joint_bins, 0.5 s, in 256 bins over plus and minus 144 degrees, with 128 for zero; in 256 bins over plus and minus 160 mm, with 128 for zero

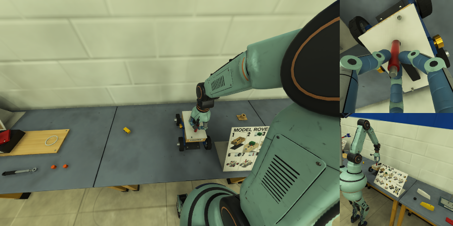R joints -5 12 126 -3 38 -23, 380 28 222, 2 -2 -100, 87 50 0, 12, tips 0 -18 147, 10 6 147, -11 7 147. Torso joints 322. Base. Camera 43 205 767, 62 -4 -78, -7 -100 0

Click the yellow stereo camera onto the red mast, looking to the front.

128 128 128 128 128 128 66 128 121 128 137 134 128 118 134 128 128 128 128 128
